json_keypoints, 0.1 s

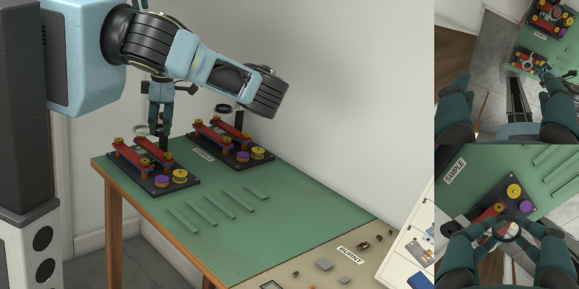R 320 -92 155, 0 0 -100, -87 -49 0, 31, tips 19 -23 130, 19 24 131, -19 23 131, -19 -24 131. L 398 107 438, 0 0 -100, 0 -100 0, 112, tips 19 66 131, 19 -66 131, -19 -66 131, -19 66 131. Base. Camera -737 -825 759, 79 42 -45, 50 -86 8
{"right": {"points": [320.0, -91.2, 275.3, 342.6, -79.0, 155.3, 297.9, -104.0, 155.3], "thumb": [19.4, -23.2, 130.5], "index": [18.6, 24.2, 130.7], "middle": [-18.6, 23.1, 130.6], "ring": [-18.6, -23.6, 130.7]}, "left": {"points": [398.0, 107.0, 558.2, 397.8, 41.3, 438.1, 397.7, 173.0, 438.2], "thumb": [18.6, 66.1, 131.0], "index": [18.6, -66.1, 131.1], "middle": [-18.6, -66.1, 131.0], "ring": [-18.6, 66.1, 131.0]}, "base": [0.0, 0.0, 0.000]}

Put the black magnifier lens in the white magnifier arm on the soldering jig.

{"right": {"points": [337.0, -33.7, 294.8, 352.3, -24.0, 174.8, 322.0, -44.1, 174.8], "thumb": [18.9, -11.8, 127.2], "index": [18.6, 4.6, 124.0], "middle": [-18.6, 4.6, 124.3], "ring": [-18.6, -5.0, 124.4]}, "left": {"points": [397.8, 107.8, 558.1, 397.7, 41.9, 438.2, 397.5, 173.6, 438.1]}}
